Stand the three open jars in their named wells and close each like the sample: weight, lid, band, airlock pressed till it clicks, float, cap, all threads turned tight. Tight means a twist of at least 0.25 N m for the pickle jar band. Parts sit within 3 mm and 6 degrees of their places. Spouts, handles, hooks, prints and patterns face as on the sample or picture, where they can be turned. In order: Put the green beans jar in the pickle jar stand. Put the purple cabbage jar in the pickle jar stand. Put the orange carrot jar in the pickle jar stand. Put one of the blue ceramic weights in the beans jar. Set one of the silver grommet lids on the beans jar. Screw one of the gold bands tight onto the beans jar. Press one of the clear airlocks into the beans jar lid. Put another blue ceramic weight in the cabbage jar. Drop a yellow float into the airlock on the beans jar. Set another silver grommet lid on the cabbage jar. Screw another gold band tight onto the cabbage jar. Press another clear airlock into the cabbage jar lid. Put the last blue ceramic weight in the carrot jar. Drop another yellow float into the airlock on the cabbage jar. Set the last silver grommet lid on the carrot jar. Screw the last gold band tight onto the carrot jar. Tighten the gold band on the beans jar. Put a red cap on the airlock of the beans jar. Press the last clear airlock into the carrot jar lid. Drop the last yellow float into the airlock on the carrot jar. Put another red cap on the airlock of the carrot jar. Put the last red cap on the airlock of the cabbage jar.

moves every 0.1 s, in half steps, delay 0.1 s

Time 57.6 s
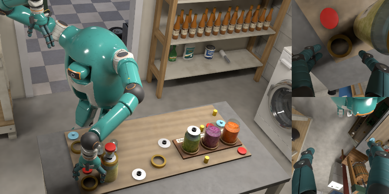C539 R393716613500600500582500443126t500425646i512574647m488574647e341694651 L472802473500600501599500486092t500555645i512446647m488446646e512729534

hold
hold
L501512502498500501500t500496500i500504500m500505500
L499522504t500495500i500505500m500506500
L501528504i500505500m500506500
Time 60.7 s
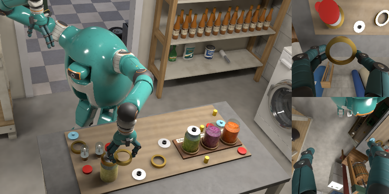C539 R393716613500600500582500443126t500425646i512574647m488574647e341694651 L508755469500600500594500533065t500543645i512461646m488462646e521712540

L592488530499488498500
L572506548501494498500
L548518565
L525530580
L511540588
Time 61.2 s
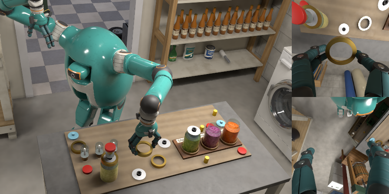C539 R393716613500600500582500443126t500425646i512574647m488574647e341694651 L526755481501600500592499540065t500543645i512461646m488462646e542712550

L497542584
L487538568
L483530551
L485524535
L491514519
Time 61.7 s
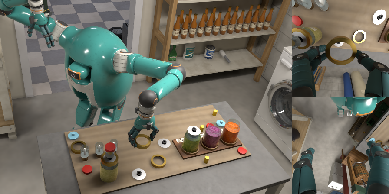C539 R393716613500600500582500443126t500425646i512574647m488574647e341694651 L525764500501600500592499540065t500543645i512461646m488462646e560717564

L496506507
hold
hold
hold
B497502504
B489509514
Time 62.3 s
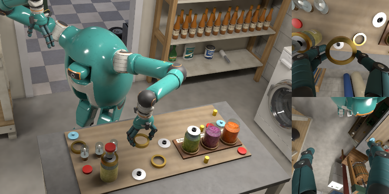C539 R393716613500600500583500444126t500425646i512574647m488574647e341694651 L524766502501600500591499540065t500543645i512461646m488462646e562718566

B479517528
B470523539
B464527547
B461529550
B463528548
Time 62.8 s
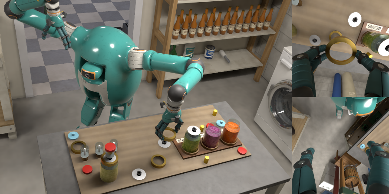C539 R416716611500600500589500455126t500425646i512574647m488574647e356694643 L560766517500600500586500552065t500543645i512461646m488462646e584718582

B468524541
B477518531
B487511518
hold
hold
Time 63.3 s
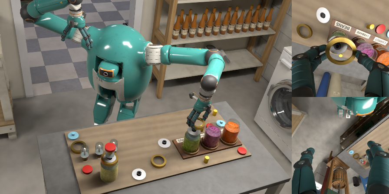C539 R437716613499600500594501465126t500425646i512574647m488574647e377694636 L592766536500600500579500561065t500543645i512461646m488462646e611718607

hold
hold
hold
hold
hold
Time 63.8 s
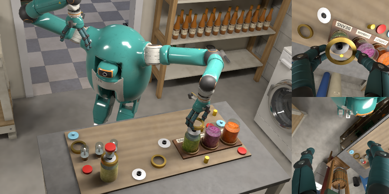C539 R436716612500600500594500465126t500425646i512574647m488574647e376694636 L590766535500600500579500561065t500543645i512461646m488462646e610718606

hold
L499508498
L499518496
L496528493
L496532493
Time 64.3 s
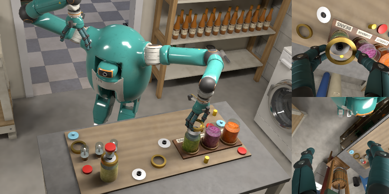C539 R436716612500600500594500465126t500425646i512574647m488574647e376694636 L590768535500600500579499561065t500543645i512461646m488462646e610718606

L497528497
L499520498
L500518500
L500518500
L500514500
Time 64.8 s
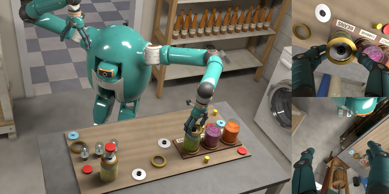C539 R436716612500600500594500465126t500425646i512574647m488574647e376694636 L589775534500600500579499561065t500543645i512461646m488462646e610718606

L500508500500504500500
L500502500500522500500
L498502501500546500500
L498504501500574500500
L498504501499594498500
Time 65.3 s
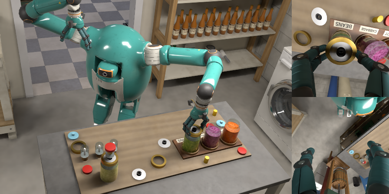C539 R436716612500600500594500465126t500425646i512574647m488574647e376694636 L589776534500600500591500541065t500543645i512461646m488462646e610719606

L498502501499606498500
L498502501500608500500
L498504501500608500500
L498504501499608498500
L498502501499608498500
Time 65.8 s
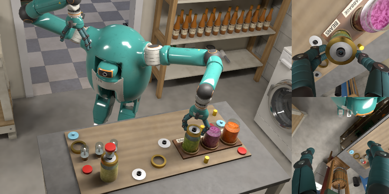C539 R436716612500600500594500465126t500425646i512574647m488574647e376694636 L589776534500600500580500440065t500543645i512461646m488462646e610718606

L498502501499608498500
L498504501498606501500
L499504502498606501500
L499502502498608499500
L500504500498608499500
